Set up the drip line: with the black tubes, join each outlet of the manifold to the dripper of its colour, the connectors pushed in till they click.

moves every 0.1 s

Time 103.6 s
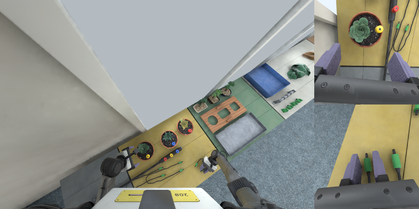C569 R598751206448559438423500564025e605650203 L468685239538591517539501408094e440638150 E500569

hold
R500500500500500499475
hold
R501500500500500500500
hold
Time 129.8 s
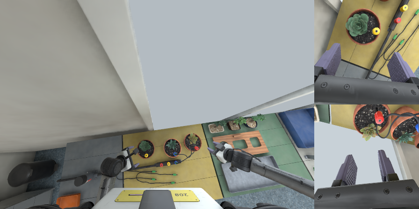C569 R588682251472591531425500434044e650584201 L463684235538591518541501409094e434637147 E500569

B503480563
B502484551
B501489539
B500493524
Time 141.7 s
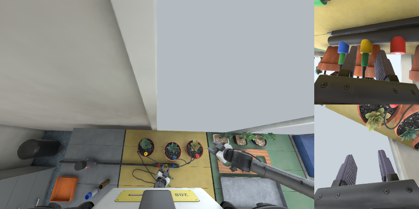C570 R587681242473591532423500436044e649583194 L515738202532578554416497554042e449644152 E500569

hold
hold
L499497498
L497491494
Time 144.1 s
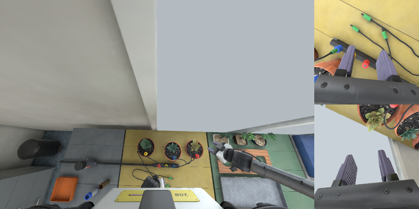C570 R587681242473591532423500436044e649583194 L504717183533592480407528476044e442634138 E500569

L493497490483489497500e498502502
L492499490483489498500e500502501
L493500490482490498500e503502502
L494501491483490497500
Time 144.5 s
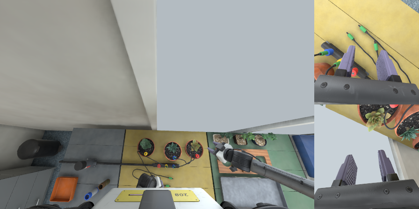C570 R587680242473591532423500436044e649582195 L501716179541584463413523456044e442635138 E500569

L493503492483490497500
L494505492483489498500
L496506494483490498500
L498506495483490498500
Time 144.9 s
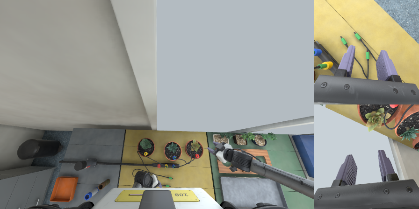C570 R587681242473591532423500436044e649583194 L499718176550571451422512439044e444636140 E500569

L499506497483490498500
L500505498483489498500
L501503499487491498500
L500501500493496499500
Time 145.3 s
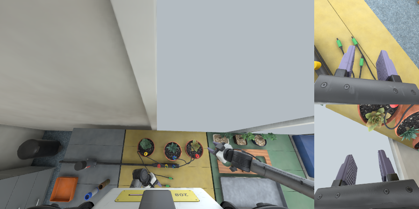C570 R587681242473591532423500436044e649583194 L499720175559559445431500427044e447639144 E500569

hold
L500500500
hold
hold
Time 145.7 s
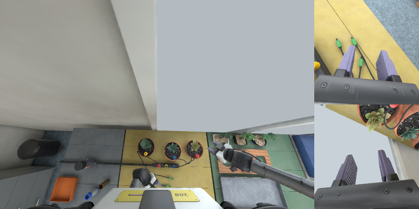C570 R587681242473591532423500436044e649583194 L499720175559559444431500428044e447639144 E500569

L497514503500499500474
L494529506500498500500
L495537506500497500500
L498535503501497500500
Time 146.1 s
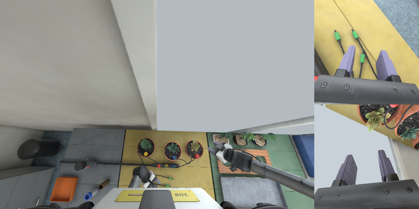C570 R587681242473591532423500436044e649583194 L497731177560558446433500426039e447643150 E500569

L502528499
L503520498
L503516497
L503515497
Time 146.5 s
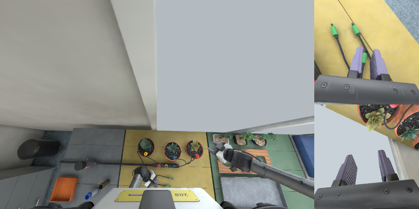C570 R587681242473591532423500436044e649583194 L498740176561559447434500425018e449647156 E500569

L503515497
L504514497
L504514497
L504514497
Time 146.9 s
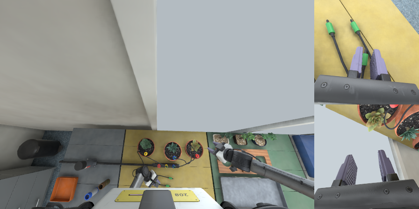C570 R587681242473591532423500436044e649583194 L500746174561559447434500425018e450649161 E500569

L502513498
L500509499
L499505500
hold
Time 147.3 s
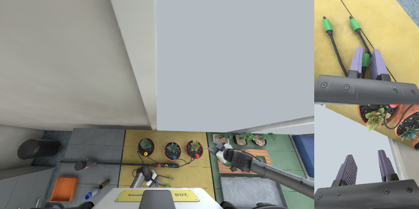C570 R587681242473591532423500436044e649583194 L500749174561559447434500425018e451650165 E500569

hold
L499502501500500500482
hold
hold
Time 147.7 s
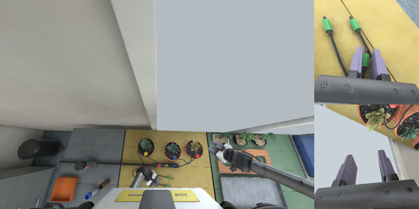C570 R587681242473591532423500436044e649583194 L500749174561558446434499425015e451650165 E500569

hold
L501502502
hold
L501500502503501501500
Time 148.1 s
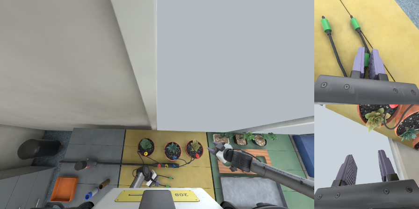C570 R587681242473591532423500436044e649583194 L500749174561558446434499425012e451650165 E500569

L500493503509503503500
L499484503514506505500
L497473502516508507500
L497466504517508507500
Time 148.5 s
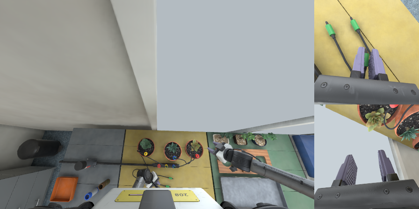C570 R587681242473591532423500436044e649583194 L499741175551572454427508432012e450645154 E500569

L497464506518508507500
L496464507517508507500
L495464510517508508500
L494464512517508508500
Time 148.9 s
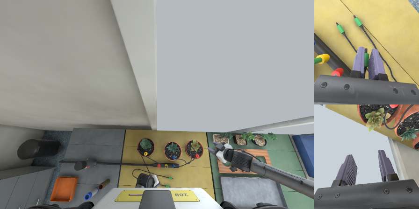C570 R587681242473591532423500436044e649583194 L498726179538587468419515444012e447636140 E500569

L493466514517508507500
L492467516517508507500
L491468519517508507500
L490468521517508508500
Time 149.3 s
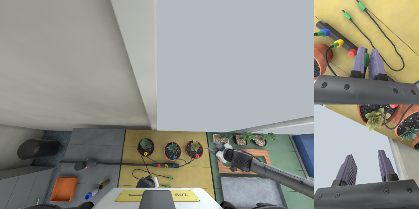C570 R587681242473591532423500436044e649583194 L494712186526596487411519458012e444628132 E500569

L489471524517507508500
L489472526517507507500
L488475529517508507500
L486478531518509508500
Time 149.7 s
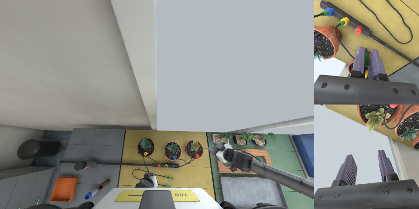C570 R587681242473591532423500436044e649583194 L489700197515598509405517473012e442625129 E500569

L485482534518508508500
L485485535517508507500
L484489537517508507500
L484495538517508507500
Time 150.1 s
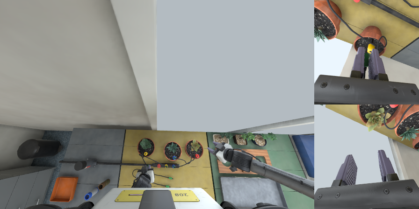C570 R587681242473591532423500436044e649583194 L483695212508595531402512488012e437627131 E500569

L484502537518508507500
L485509536518508508500
L488518528517508508500
L492525521516507507500
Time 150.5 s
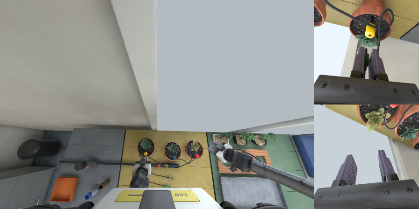C570 R587681242473591532423500436044e649583194 L477700225503585553400503501012e433632136 E500569

L495523511510505504500
L498515504
L499507500
hold
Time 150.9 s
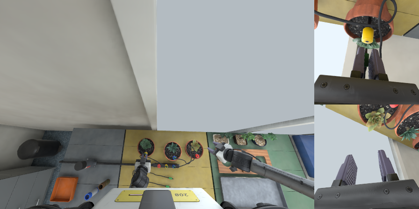C570 R587681242473591532423500436044e649583194 L476705227503581558400500504012e433634139 E500569

hold
hold
L501504499500500502500
L501507499500500503500e505503502
L501509500500500503500e504503503
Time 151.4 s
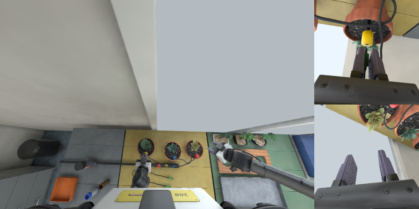C570 R587681242473591532423500436044e649583194 L477707227500581558400498504012e434635139 E500569

L500508500e502503503
L500507500
L500506500
L500504500
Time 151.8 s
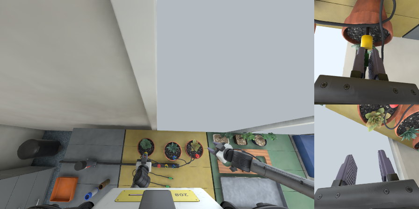C570 R587681242473591532423500436044e649582195 L477710227500581558400497504012e435636140 E500569

hold
hold
L500504499498500500500
L500507498
L500509498498500500500
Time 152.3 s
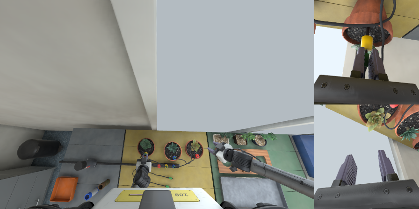C570 R587681242473591532423500436044e649582194 L477710227500581558400497504012e435636140 E500569

L500511497
L500512497497500500500
L500514496496500500500
L499516496
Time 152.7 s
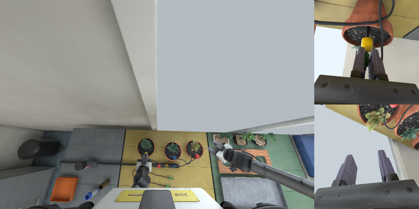C570 R587681242473591532423500436044e649583194 L477711227500581559400497504012e436636140 E500569

L499518495495500500500
hold
L499515496
L499509497496500501500
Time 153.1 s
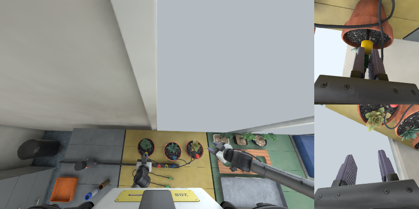C569 R587681242473591532423500436044e649583194 L477713226500581558400497504012e436636140 E500569

L499504498498500501500
L499500499
L499498500499500500500
L499497500
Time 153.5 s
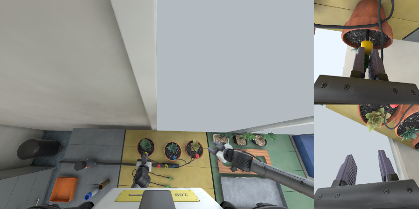C570 R587680242473591532423500436044e649582195 L477712226500582557400497504012e435636141 E500569

hold
hold
hold
L500498500501500500532
hold
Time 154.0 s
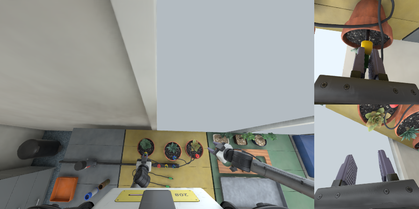C570 R587680242473591532423500436044e649582195 L477712227500582557400497504012e435637141 E500569

hold
hold
hold
hold
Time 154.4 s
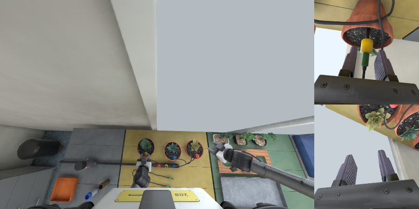C570 R587681242473591532423500436044e649582195 L477712227500582557400497504041e435636140 E500569

hold
hold
L500499500
L500494496
L500487492
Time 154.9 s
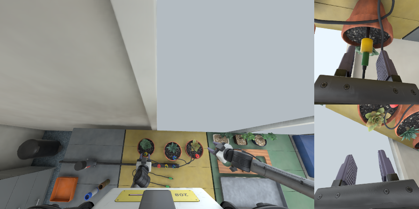C570 R587681242473591532423500436044e649582195 L477711226500582558400497504044e435636140 E500569

L500480486
L499473485
L492464489498499500500e486483485
L482457498496499499500
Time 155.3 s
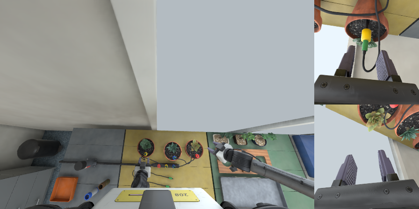C570 R587681242473591532423500436044e649582195 L476700221500582557400497504044e432629133 E500569

L470460511495499499500
L463469522494498499500
L459477530494498499500
L457481533494499499500
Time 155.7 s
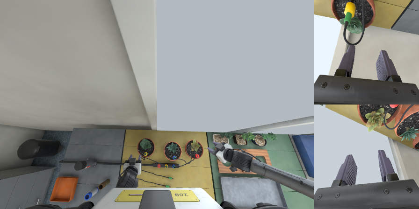C570 R587681242473591532423500436044e649583194 L462686228500587550400499502044e419630137 E500569

L459486532495499500500
L463489531495499500500e467513532
L471493525496499499500
L477495519497499500500
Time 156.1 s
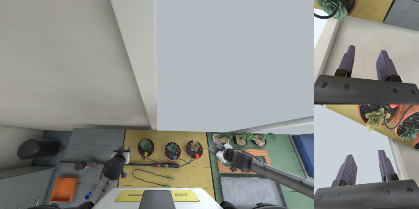C570 R587681242473591532423500436044e649583194 L446681240500590544400500501044e406635149 E500569

L488499510
L496500504
hold
hold
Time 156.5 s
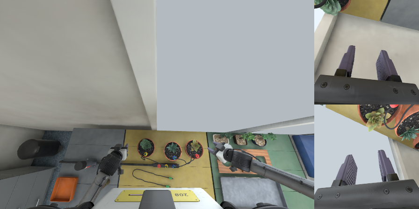C570 R587681242473591532423500436044e649583194 L443681243500591542400500500044e404636152 E500569

hold
B499492504
B499478511
L503501499500500499500 B499462519
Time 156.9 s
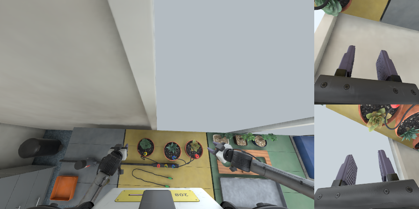C569 R587684247473591532423500436044e650585199 L444683248500591542400500500044e405638157 E500569

B498449525
L501500500 B496442528
B495441529
B495445527
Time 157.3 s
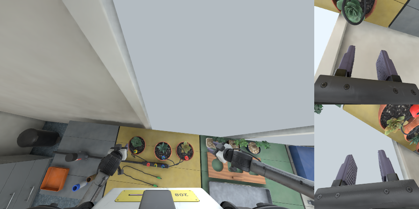C569 R588683249473591532424500435044e653585203 L445683249500591542400501500044e409638157 E500569

B495454523
B495468516
B497484509
hold
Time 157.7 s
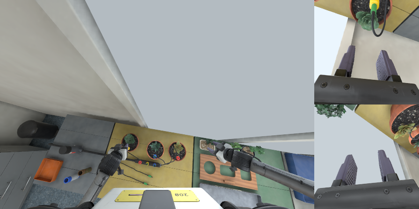C569 R591685247473591532424500435044e652587200 L447685246500591542400501499044e408640155 E500569

hold
hold
hold
hold
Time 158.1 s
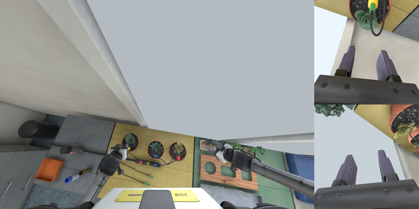C569 R590685247473591532424500435044e652587199 L446685247500591542400500499044e407640155 E500569

hold
L506503491494495496500
L512507481489491492500
L518511472486488490500
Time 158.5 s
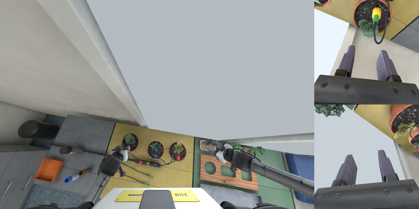C569 R590685247473591532424500435044e652587199 L450687242504594533401507491044e410641154 E500569

L520513468486488491500
L522514466486488491500
L522515466486489490500
L521516467486488490500
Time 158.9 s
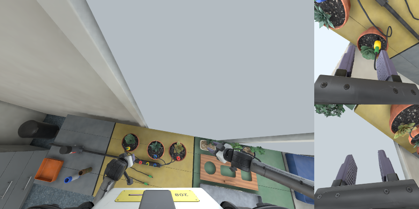C569 R590685247473591532424500435044e652587199 L458693228513598515406517472044e420639147 E500569

L520517468486488490500
L521518468486488490500
L520519469487489490500
L521520469487489490500
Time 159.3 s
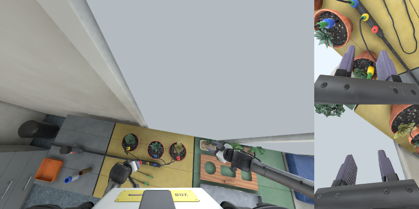C569 R590685247473591532424500435044e652587199 L467701215526597500415522453044e428636141 E500569

L520521470486488490500
L519523471486488491500
L518524473486488491500
L518525475486489490500
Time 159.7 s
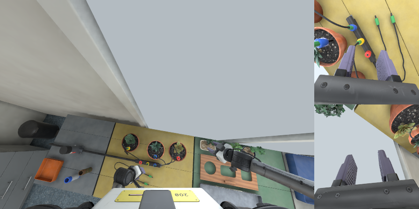C569 R590685247473591532424500435044e652587199 L475710203540591486428522434044e435634138 E500569

L517526476486489490500
L515529478487488490500
L514530480487488490500
L512532483486489490500
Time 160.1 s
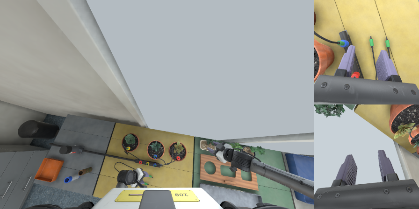C569 R590685247473591532424500435044e652587199 L481722194556580478443517420044e439637140 E500569

L511533486486489491500
L508533490486488491500
L506531493486488491500
L504525496486488490500
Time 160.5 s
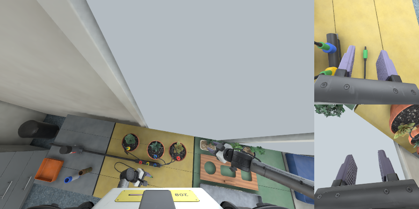C569 R590685247473591532424500435044e652587199 L485736190570566473459506409044e442643148 E500569

L503517499488489491500
L501509499492493494500
hold
L500500500
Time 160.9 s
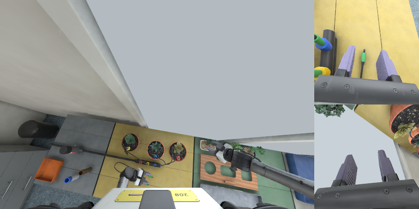C569 R590685247473591532424500435044e652587199 L485739190577558473467500405044e443647153 E500569

hold
L500502500500500500481
L503512498500500501500
L507523498
L510529497
